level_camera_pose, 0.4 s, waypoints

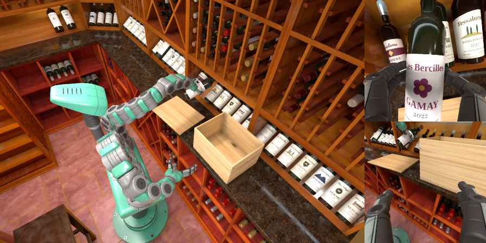R 6 1038 629, 42 35 84, 91 -9 -41, 126, tips 0 -75 146, 12 74 147, -12 74 147. L 127 994 1240, 52 66 54, 44 33 -83, 66, tips 0 42 145, 12 -42 146, -12 -41 147. Camera 2206, 0 74 67, 100 0 0
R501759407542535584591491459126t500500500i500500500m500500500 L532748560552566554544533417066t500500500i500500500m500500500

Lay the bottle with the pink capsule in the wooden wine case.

L538735521556574538499546411052t500462489i500530494m500531493
